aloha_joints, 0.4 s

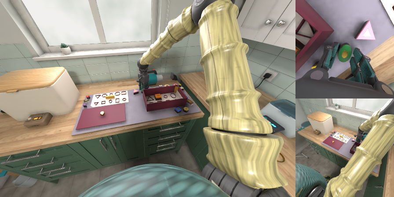R joints 133 17 16 93 -33 -47 91, 812 -245 49, 0 0 -100, 93 37 0, 45. Torso joints 637. Base. Head -20 42. Camera 129 -30 582, 69 -26 -67, -35 -94 0
[2.314, 0.304, 0.278, 1.623, -0.573, -0.815, 1.582, 0.40, 0.637, 0.000, 0.000, 0.000, -0.354, 0.736]

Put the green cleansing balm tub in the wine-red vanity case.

[2.310, 0.308, 0.282, 1.623, -0.584, -0.814, 1.589, 0.40, 0.636, 0.000, 0.000, 0.000, -0.354, 0.736]
